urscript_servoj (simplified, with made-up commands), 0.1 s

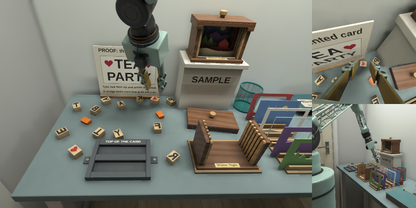R joints 48 57 81 -37 38 -85, 583 -811 99, -17 -37 -91, -91 42 0, 46. Torso joints 272. Camera 618 -189 471, -6 -80 -60, -100 4 5
servoj([0.8428, 0.9965, 1.4073, -0.6485, 0.6704, -1.4754])
rq_move(188)
set_torso([0.272])

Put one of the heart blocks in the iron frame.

servoj([0.8424, 1.0015, 1.4062, -0.6516, 0.6671, -1.4709])
